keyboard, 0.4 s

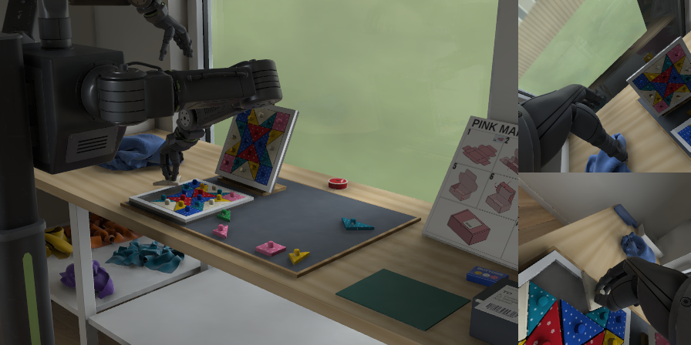R -233 558 1780, 0 100 1, -69 -1 73, 6, tips 13 30 104, 20 47 106, 5 48 106, -8 35 48, -18 34 44. L -228 260 1939, 0 100 0, -71 0 -71, 81, tips 13 10 103, 18 -89 104, 3 -90 105, -11 -90 102, -24 -88 86. Base. Camera 624, 0 29 96, 100 0 0

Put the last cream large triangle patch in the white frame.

R> f13 s1 x6
